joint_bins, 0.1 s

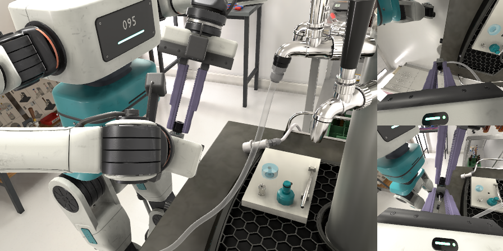R joints 107 68 -111 100 -30 80 -74, 365 -193 1057, -32 74 -59, 95 23 -23, 26. L joints 99 3 -78 87 107 -77 18, 368 -168 1095, -11 -44 -89, 91 32 -27, 17. Torso joints 379. Base. Camera 652 -597 1417, -44 72 -54, 87 48 -7

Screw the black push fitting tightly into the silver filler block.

128 128 128 128 128 128 128 0 128 127 129 127 127 126 89 1 128 128 128 128
